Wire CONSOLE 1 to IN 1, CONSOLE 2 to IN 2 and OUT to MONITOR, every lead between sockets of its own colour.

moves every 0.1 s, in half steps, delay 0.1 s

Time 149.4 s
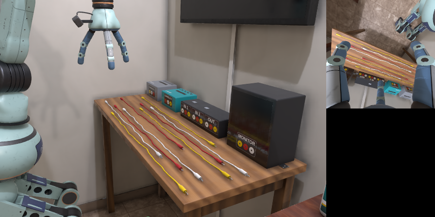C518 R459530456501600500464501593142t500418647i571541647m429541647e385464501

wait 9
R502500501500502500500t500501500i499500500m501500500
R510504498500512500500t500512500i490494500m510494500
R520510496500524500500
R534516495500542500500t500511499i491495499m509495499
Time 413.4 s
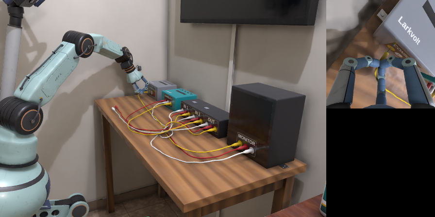C518 R474601631543588520558490419000t500490633i506502630m494506634e413526542

Rt500515488i483491485m521485478
hold
hold
hold
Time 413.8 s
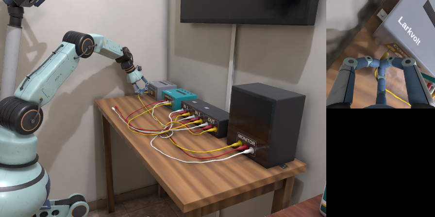C518 R474601631543588520558490420000t500490633i506502630m494506634e413526542

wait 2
R498498499t500514489i485492487m518486481
R495498497502498496500
R495500497504498493500
R496500498505496491500
R498500499505496491500
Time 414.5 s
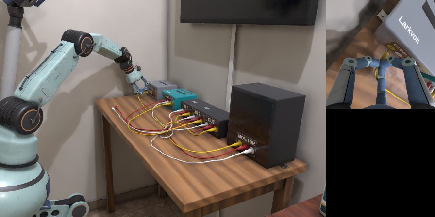C518 R474601630545587521559489420000t500490633i506502630m494506634e412525540

R499500497505496489500
R500500500505496491500
R504500502504496493500
R507500504
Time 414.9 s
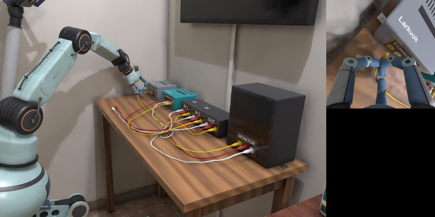C518 R474601630550583526560488421000t500490633i506502630m494506634e411522538

R509500505
R509500505
R500500500t500517487i482491484m522485477
hold
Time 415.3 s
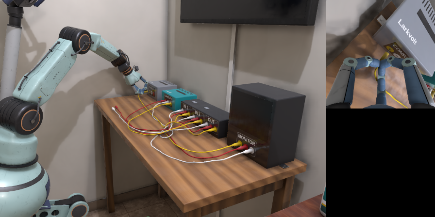C518 R474600631551582527561487422000t500490633i506502630m494506634e411522538

Ri482491483
Rm521484476
Ri481490483
hold
R500500500t500519484i479489479m524483471
R498500499499502502500
R496500498498504504500t500518485i479489480m523483472
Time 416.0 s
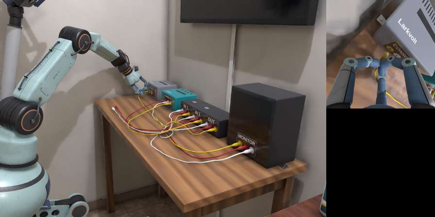C518 R474601631551581527561487422000t500491633i506502631m495507635e411522538

R496500498497504505500t500515489i483491486m520485479
R500500500495506509500t500514489i484492487m519486480
R502500501495506509500
R504500502496504507500
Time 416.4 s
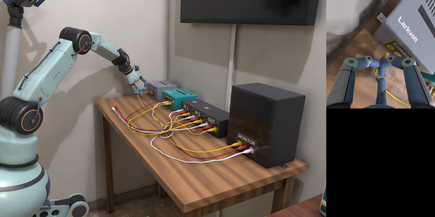C518 R474600630549584524559488420000t500491633i506502631m495507635e411523539

R505498503
R507500504499502502500
R509500505
R509500505
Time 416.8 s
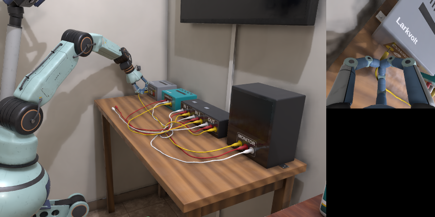C518 R475600631546586521558489419000t500491633i506502631m495507635e412525541

R509500505t500516487i482491484m521484477
R498500499t500518486i480490481m523483474
hold
hold
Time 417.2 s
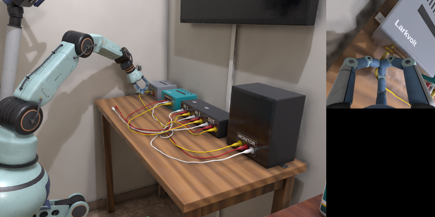C518 R475600631546586521557489419000t500491633i506502631m495507635e412526541

R500500500i480489481
hold
hold
R502500501500500496500t500521482i476487475m526481467
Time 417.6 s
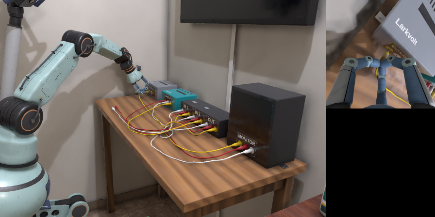C518 R475601631546586521557489419000t500491633i506502631m495507635e412526541

R504502502502500487500t500521481i476487474m526481466
R505502503503500481500
R507502504505500478500
R506502505505500478500
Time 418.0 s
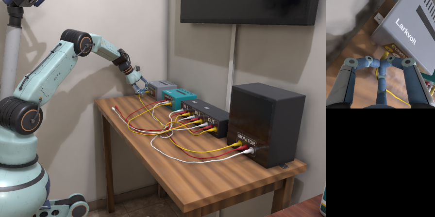C518 R475601631553582522556485419000t500491633i506502631m495507635e411525541

R506502505505498478500
R508500506503498481500
R513500506503500490500
R516500508
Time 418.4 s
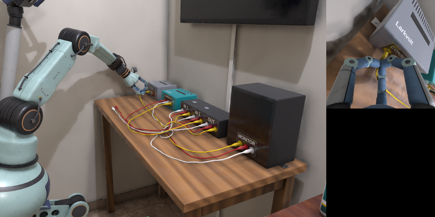C518 R476601632564573524554479418000t500491633i506502631m495507635e409524541

R521502508501500498500
R522504509
R521504508
R524504510
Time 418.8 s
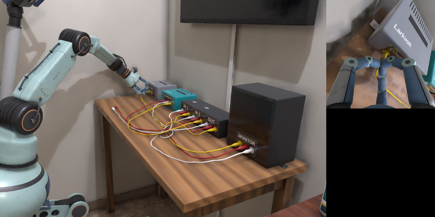C518 R477601632565572524554479418000t500492632i505503631m495508635e410525542

R504502502500500500500
Rt500521483
Rm527480465
R504502500
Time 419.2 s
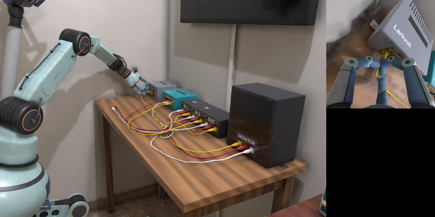C518 R477601633565572524553479418000t500492632i505503631m495508636e410524542

hold
hold
R500500500
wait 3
Rt500520483i477487475m527480466
Rt500512489i484491484m519485476
Rt500499497i500500496m502495490
Rt500490501i510506501m490502496
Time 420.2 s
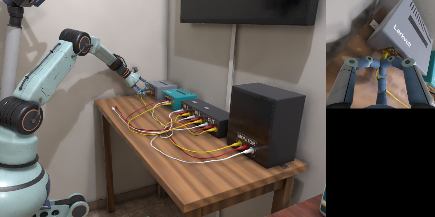C518 R477601632565572524553479418000t500492632i505503631m495508636e409524541

R500500500t500489501i511507502m488503497
Rm487503500
Rt500496500m490502501
Rm493501501
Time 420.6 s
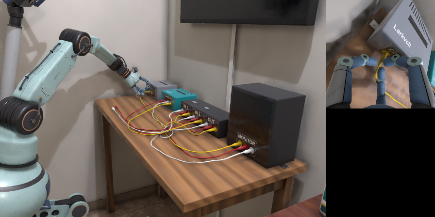C518 R477601632565572524553479418019t500482633i515508632m485510631e409524541

hold
R495500497m498500501
R487500494501500498500
R482494491m500499501
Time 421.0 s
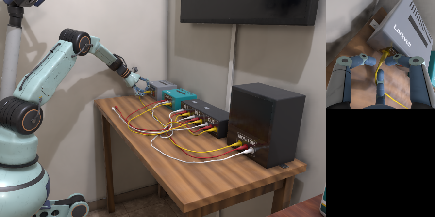C518 R477601632565572524553479418025t500480632i516509632m480511632e409524541

R479486489500500500500m501499500
R473474486m502499500
R462464481499498502500m502499500
R445456468497494501500m502499500
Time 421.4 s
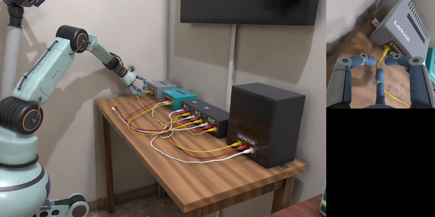C518 R473598630566571525554479418024t500480632i516509632m481510633e407520538

R434456453496486504500m502500500
R442468442491468509500
R460484437486454511500
R474496440485448512500
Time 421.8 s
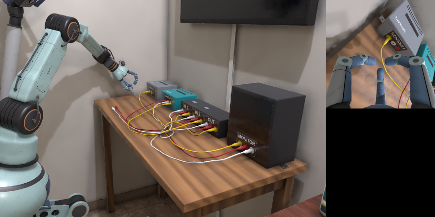C518 R460590621560574530564478427023t500480632i516509632m483510633e402508525

R479500440484446514500
R481500441484446514500
R481502441485446512500
R480502443488446510500
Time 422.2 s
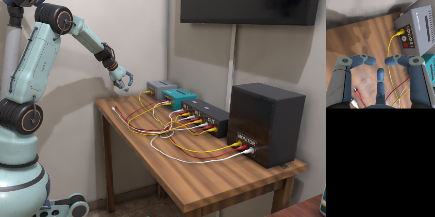C518 R454589608539583541589478460022t500480632i516509632m483510633e401500510

R478502442492444507500
R479504440493444505500
R478506437496442503500
R477506439499442502500
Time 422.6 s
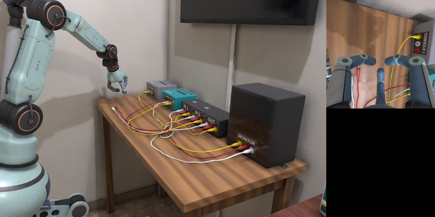C518 R448590596517587546598481501022t500480632i516509632m483510633e399497500

R476506436503442499500
R477508439505444498500
R477510439506442496500
R477510439509442496500
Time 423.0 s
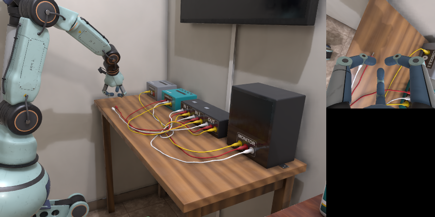C518 R442592582497586551589480540022t500480632i516509632m483510633e396495493

R480516443509446496500
R498530459508454497500
R516542477505464498500
R523542494503480499500
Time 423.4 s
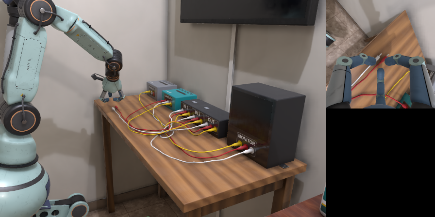C518 R438596571479583552567473570022t500480632i516509632m483510633e397495493

R521530504501492498500
R512516504
R504504502
hold
